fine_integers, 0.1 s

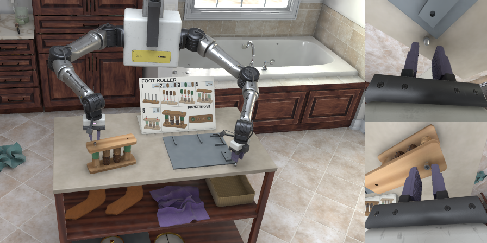R 624 -261 195, 0 0 -100, 9 -100 0, 21. L 588 422 57, 0 -1 -100, -61 79 -1, 26. Base. Camera 2155 -98 1281, -83 12 -54, 9 99 9
62443,-26108,19502,-31384,-1393,-72,2079,58752,42175,5702,10189,-29688,115,2593,0,0,0

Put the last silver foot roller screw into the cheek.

62443,-26142,19478,-31387,-1389,-74,2079,58702,42089,3502,10194,-29679,108,2593,1,-6,0
